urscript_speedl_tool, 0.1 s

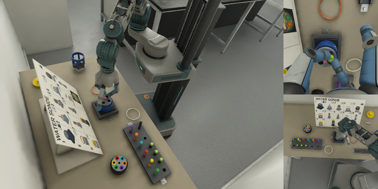R -61 704 581, 0 100 0, 97 0 -26, 7, tips 0 -13 157, 98 0 156, 0 13 157, -100 0 155. Camera 819, 13 76 64, 99 -16 0

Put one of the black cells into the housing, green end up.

speedl(in_tool([0.000, 0.000, 0.022, 0.00, 0.00, 0.00]), a=5)
rq_move(255)
set_thumb([0.000, 0.000, 0.000])
set_index([0.000, 0.000, 0.000])
set_middle([0.000, 0.000, 0.000])
set_ring([0.000, 0.000, 0.000])
